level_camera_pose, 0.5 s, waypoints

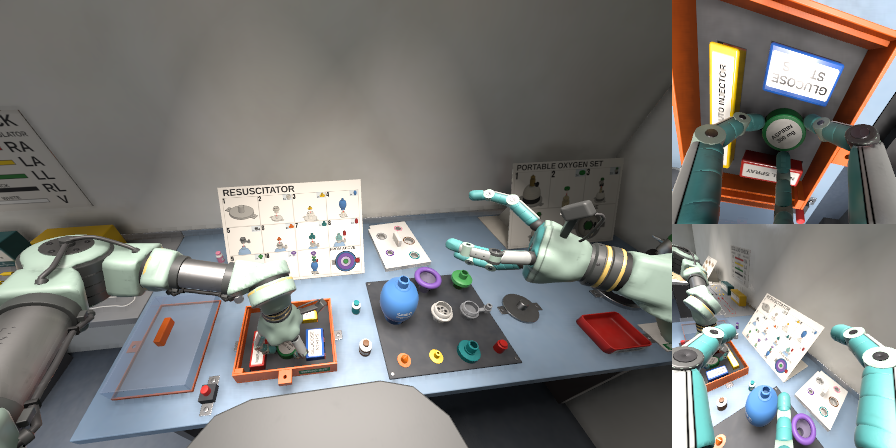R 222 272 309, -79 16 60, 62 27 74, 117, tips 0 -67 147, 57 33 147, -57 33 147. L -118 585 261, 0 100 1, 78 1 -63, 52, tips 0 34 147, 30 -16 146, -28 -17 146. Base. Camera 616, 0 63 77, 100 0 0
R556568327421516560562527574117t500500500i500500500m500500500 L470646315500600501578501437052t500500500i500500500m500500500 B500500500

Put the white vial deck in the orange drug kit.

R556589355433548557574532560081t500513500i481489500m519489500 L458636317496600506578507438058t500503500i502498500m497499500
